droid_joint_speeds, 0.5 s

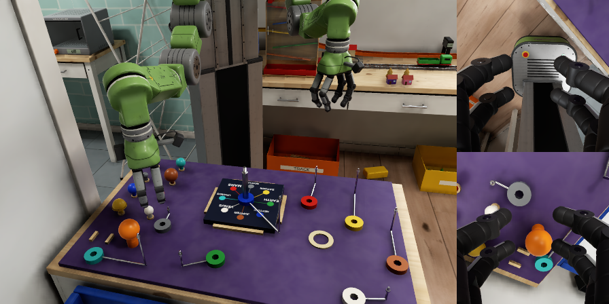R joints 39 -2 48 62 128 138 100, 423 -473 923, 0 1 -100, 98 -20 -1, 38, tips 18 -27 147, 18 27 147, -18 27 147, -18 -27 146. L joints -21 -45 87 70 121 147 -129, 379 84 988, 0 0 -100, 0 -100 0, 38, tips 18 27 147, 18 -27 147, -18 -27 147, -18 27 147. Torso joints 790. Base. Camera 1082 -593 1408, -77 37 -52, 47 88 -6

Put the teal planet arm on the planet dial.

[0.38, 0.89, -0.80, -0.42, 0.37, -0.57, 1.20, 0.70, 0.000, 0.000, 0.000, 0.000, 0.000, 0.000, 0.000, 0.000, 0.000, 0.000, 0.000, 0.000, 0.00, 0.00, 0.00, 0.00, 0.00, 0.00, 0.00, 0.69, 0.000, 0.000, 0.000, 0.000, 0.000, 0.000, 0.000, 0.000, 0.000, 0.000, 0.000, 0.000, 0.000, 0.000, 0.000, 0.000]
